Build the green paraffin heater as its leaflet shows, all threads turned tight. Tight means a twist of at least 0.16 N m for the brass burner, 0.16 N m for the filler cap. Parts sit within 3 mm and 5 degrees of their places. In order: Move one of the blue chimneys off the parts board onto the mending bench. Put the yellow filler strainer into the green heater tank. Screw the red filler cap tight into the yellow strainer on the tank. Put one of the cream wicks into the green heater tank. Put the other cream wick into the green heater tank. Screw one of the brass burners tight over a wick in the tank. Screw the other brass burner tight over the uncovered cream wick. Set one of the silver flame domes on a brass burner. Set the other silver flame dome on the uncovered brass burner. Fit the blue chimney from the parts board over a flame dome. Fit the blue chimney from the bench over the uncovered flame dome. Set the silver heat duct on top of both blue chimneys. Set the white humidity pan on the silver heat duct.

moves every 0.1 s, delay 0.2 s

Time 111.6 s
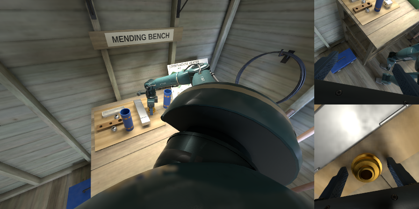C541 R490640391501600499498501600079e546549356 L395559226523573565594502465110e412550129 E443541

R500500500
hold
hold
hold
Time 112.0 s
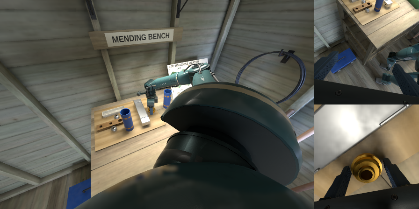C541 R490640391501600500498500600061e546549356 L395559226523573565594502465110e412550129 E443541

hold
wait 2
R501488499
R503475498500499500500
R510466494500493500500
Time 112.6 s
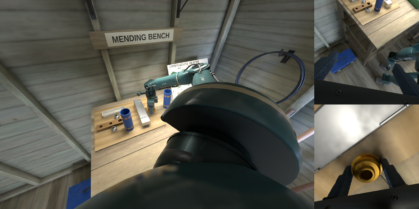C541 R490639391501600500498500600057e546549356 L395559226523573565594502465110e412550129 E443541

R521464488499485500500
R531467484499478500500
R539472482500473500500
R543478483500470500500
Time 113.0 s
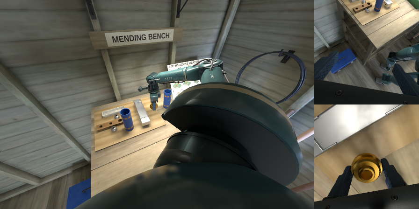C541 R496625388501600500483500599057e555544353 L395559226523573565594502465110e412550129 E443541

R546482486499468500500
R548485490499467500500
R547487494500468500500
R547488497500468499500e529492473
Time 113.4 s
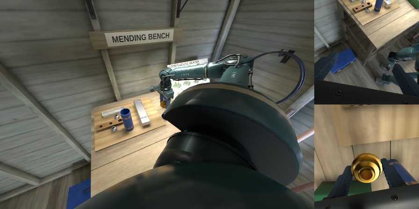C541 R514616381500600500442500581057e573538344 L395559226523573565594502465110e412550129 E443541

R547489499500467499500
R547491504500467500500
R548492507500467500500
R547491511500468500500
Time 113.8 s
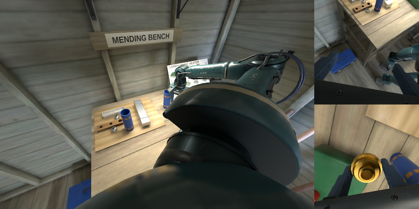C541 R535612381501600500411500545057e585535332 L395559226523573565594502465110e412550129 E443541

R545492513500470499500
R536494513500476499500
R524496511500483499500
R512498507500491500500
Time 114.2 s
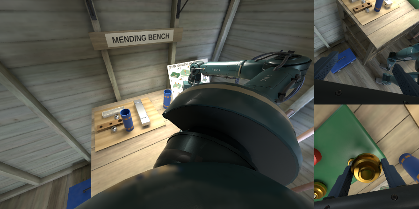C541 R554608386501600500400501503057e591532324 L395559226523573565594502465110e412550129 E443541

R504499502500496500500
hold
hold
R508503500e502503497
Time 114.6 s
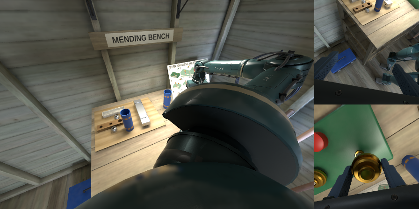C541 R559608388501600500400501490057e592532324 L395559226523573565594502465110e412550129 E443541

R515507500e503505496
R514513500
R507517500
R502520500
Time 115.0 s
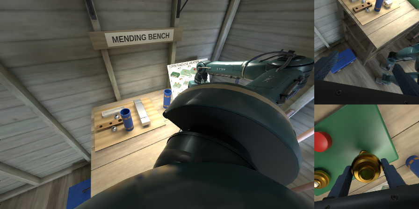C541 R563609388501600500400501490057e592532323 L395559226523573565594502465110e412550129 E443541

R500520500
R500516500
R500511500
R499505500
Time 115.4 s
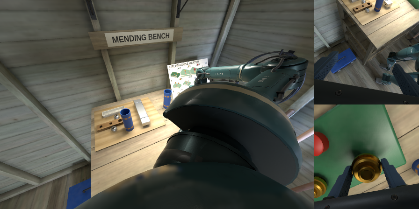C541 R564618388501600500400501490057e591533324 L395559226523573565594502465110e412550129 E443541

hold
hold
R500500500
R500502500
R500504500
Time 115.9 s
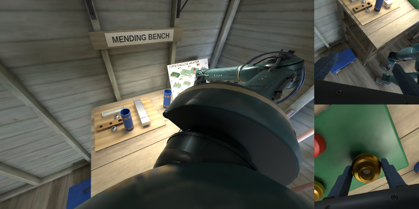C541 R564620388501600500400501490057e591534325 L395559226523573565594502465110e412550129 E443541

R500505500
R500505500
R500505500
R500504500
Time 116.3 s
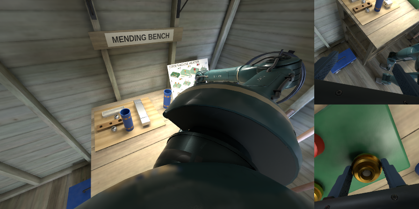C541 R564622388501600500400501490057e590534326 L395559226523573565594502465110e412550129 E443541

R500499500
hold
hold
hold
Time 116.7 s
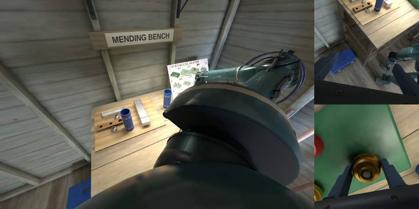C541 R564622388501600500400501490057e590534326 L395559226523573565594502465110e412550129 E443541

hold
hold
R500499500500522500500
R500500500500545500500
R500500500500554500500e499500502
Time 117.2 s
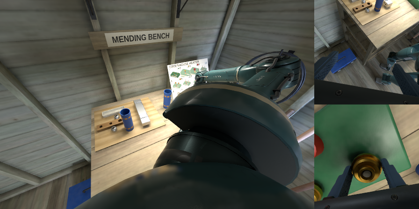C541 R564622388501600500400501493057e590534326 L395559226523573565594502465110e412550129 E443541

R500500500500554500500
R500500500500554500500
R500500500500555500500e499498501
R500500500500555500500
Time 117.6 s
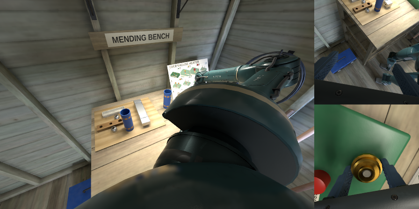C541 R564623388501600500418501558057e590533327 L395559226523573565594502465110e412550129 E443541

R500500500500555500500
R500500500500554500500e499498501
R500500500500555500500
R500500500500555500500
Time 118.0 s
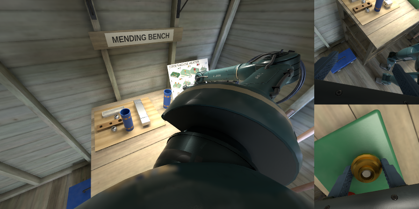C541 R564623388501600500494500600057e589531327 L395559226523573565594502465110e412550129 E443541

R500499500500555500500e500499500
R500499500500555500500
R500499500500554500500
R500499500500555500500e499498501
